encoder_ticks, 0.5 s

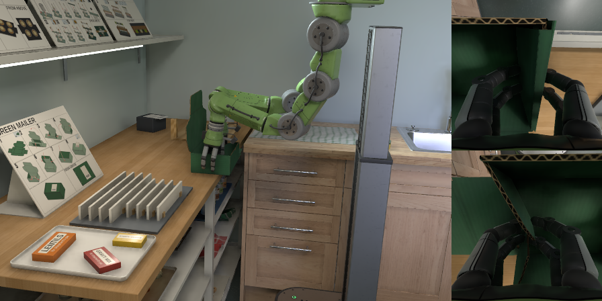R joints -10 1 31 66 138 123 55, 503 -120 899, -2 1 -100, -4 100 1, 0, tips 18 -1 143, 18 13 141, -18 4 142, -18 -10 145. L joints -18 3 15 86 136 120 66, 500 77 910, 14 0 -99, 0 100 0, 22, tips 18 21 145, 18 -17 144, -18 -14 144, -18 22 144. Torso joints 845. Base. Camera 81 1855 1477, 19 -95 -27, -98 -20 2
1934,2063,2404,2798,3616,3452,2671,0,18,-1,143,18,13,141,-18,4,142,-18,-10,145,1848,2087,2222,3029,3598,3415,2801,22,18,21,145,18,-17,144,-18,-14,144,-18,22,144,845,0,0,2048

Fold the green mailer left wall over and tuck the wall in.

1934,2067,2400,2794,3620,3447,2674,0,19,10,136,18,-2,134,-18,-10,135,-18,4,139,1856,2085,2221,3029,3602,3413,2796,0,18,10,142,18,-4,138,-18,2,138,-18,6,140,845,0,0,2048
